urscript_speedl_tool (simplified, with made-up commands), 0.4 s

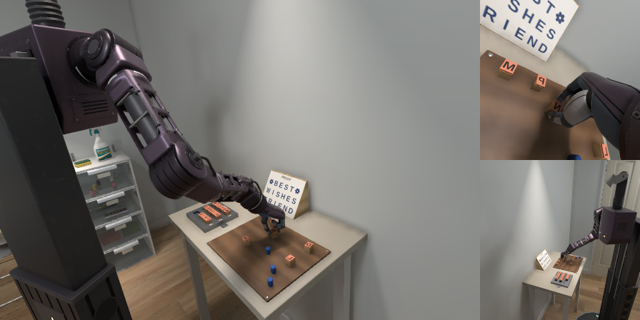R 58 468 674, 0 100 0, 96 0 27, 9, tips 13 23 104, 13 52 105, 6 36 60, -9 34 54, -18 33 49. Base. Camera 491, -4 30 95, 99 11 0

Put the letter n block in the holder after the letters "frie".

speedl(in_tool([0.003, -0.001, -0.037, -0.01, -0.01, -0.02]), a=5)
rq_move(255)
set_thumb([0.000, 0.000, 0.000])
set_index([0.000, 0.000, 0.000])
set_middle([0.000, 0.000, -0.008])
set_ring([0.000, 0.000, -0.006])
set_little([0.001, 0.000, -0.003])
set_base([0.000, 0.000, 0.000])
